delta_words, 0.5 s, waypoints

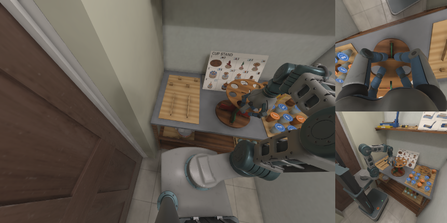R 445 516 347, 6 99 11, -35 -8 93, 37, tips 0 -24 155, 24 0 156, 0 32 157, -32 0 158. Base. Camera 732, 0 84 55, 100 0 0

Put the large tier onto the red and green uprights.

R right 1 down 28 near 2 tipnear 1 ccw 1 tipleft 1 close 15t499508497i484510492m491461476r540508475 B500500500
